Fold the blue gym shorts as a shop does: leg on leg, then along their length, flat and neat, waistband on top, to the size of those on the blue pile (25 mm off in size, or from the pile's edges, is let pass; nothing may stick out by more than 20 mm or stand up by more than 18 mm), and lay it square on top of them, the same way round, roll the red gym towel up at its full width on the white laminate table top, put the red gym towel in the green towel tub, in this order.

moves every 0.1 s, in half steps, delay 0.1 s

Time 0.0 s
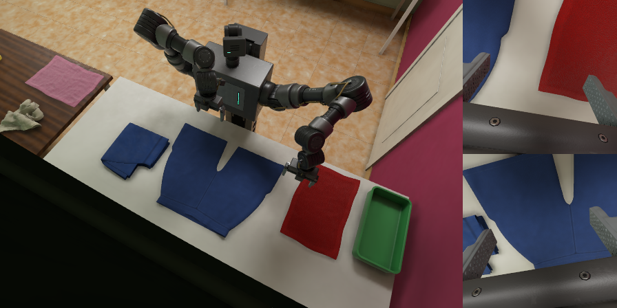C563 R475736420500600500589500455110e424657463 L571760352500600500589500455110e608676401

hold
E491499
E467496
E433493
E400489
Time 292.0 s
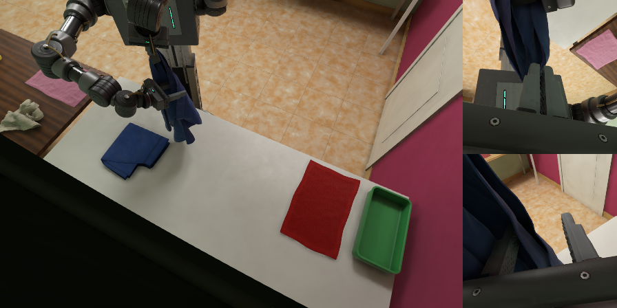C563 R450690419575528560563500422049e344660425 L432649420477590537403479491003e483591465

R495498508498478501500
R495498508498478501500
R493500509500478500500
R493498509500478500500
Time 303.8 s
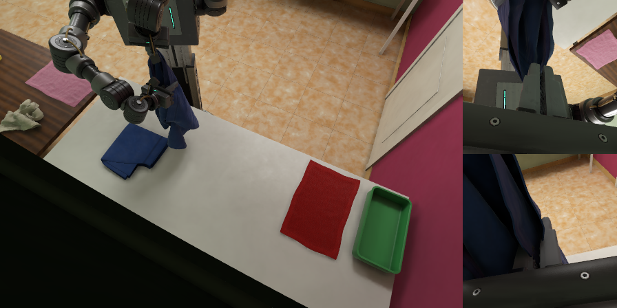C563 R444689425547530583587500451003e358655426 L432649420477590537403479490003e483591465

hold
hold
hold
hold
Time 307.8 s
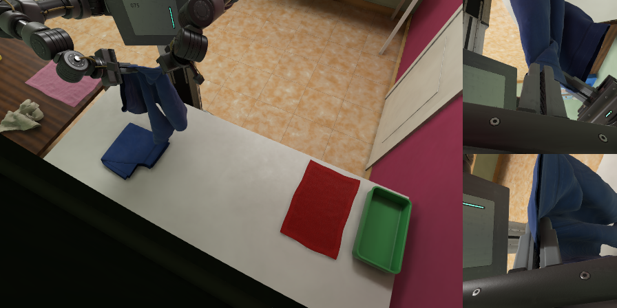C563 R412671425559557556520557420003e319630438 L443661413450578538425482436003e509606455

hold
hold
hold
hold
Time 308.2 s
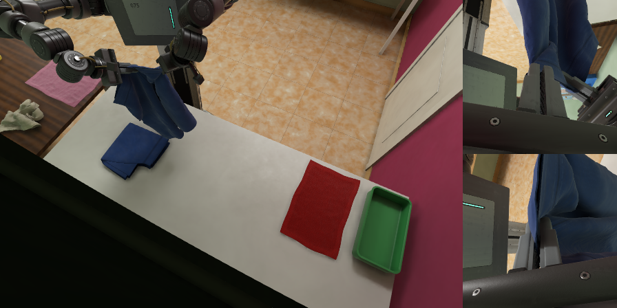C563 R412671425560557556520557420003e319630438 L443661413450578538425482436003e509606455

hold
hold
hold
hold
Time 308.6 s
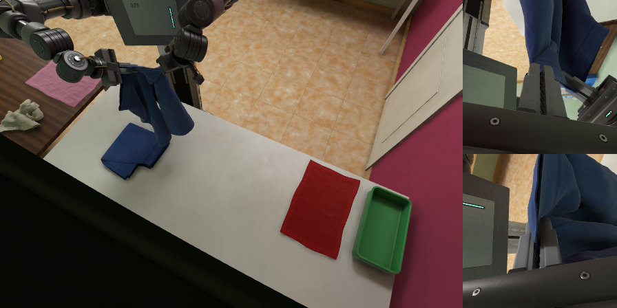C563 R412671425560557556520557420003e319630438 L443661413450578538425482436003e509606455

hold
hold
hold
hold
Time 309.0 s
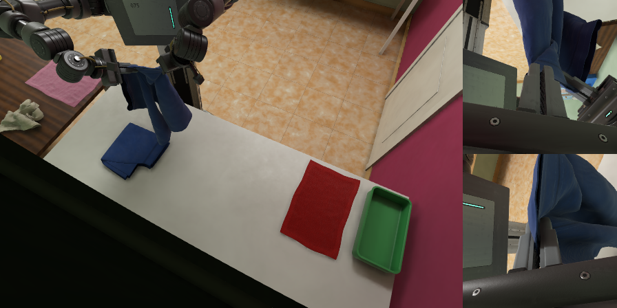C563 R412671425560557556520557420003e319630438 L443661413450578538425482436003e509606455

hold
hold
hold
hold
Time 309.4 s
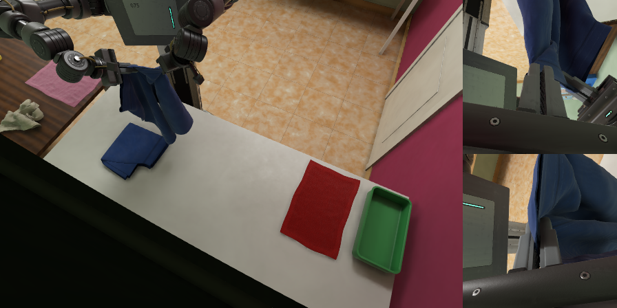C563 R412671425560557556520557420003e319630438 L443661413450578538425482436003e509606455

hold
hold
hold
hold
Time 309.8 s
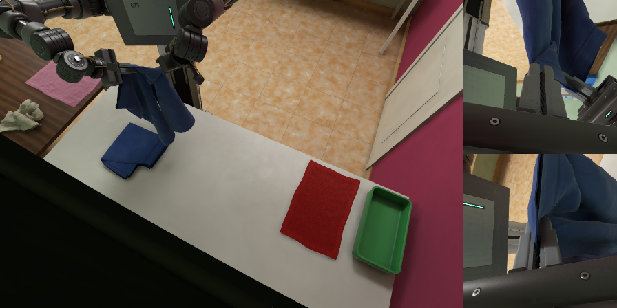C563 R412671425560557556520557420003e319630438 L443661413450578538425482436003e509606455

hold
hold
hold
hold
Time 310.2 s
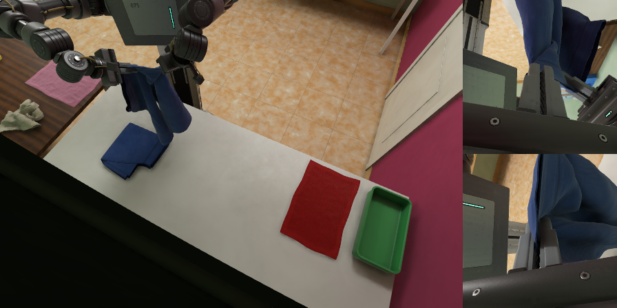C563 R412671425560557556520557420003e319630438 L443661413450578538425482436003e509606455

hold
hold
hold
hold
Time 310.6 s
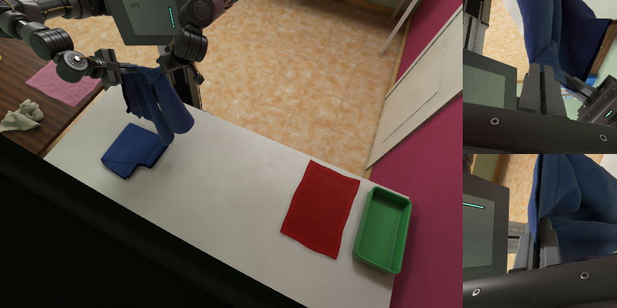C563 R412671425560557556520557420003e319630438 L443661413450578538425482436003e509606455

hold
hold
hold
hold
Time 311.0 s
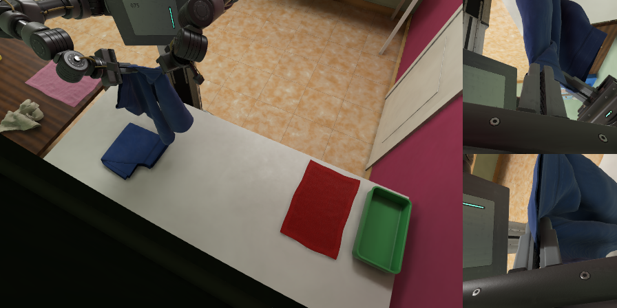C563 R412671425560557556520557420003e319630438 L443661413450578538425482436003e509606455

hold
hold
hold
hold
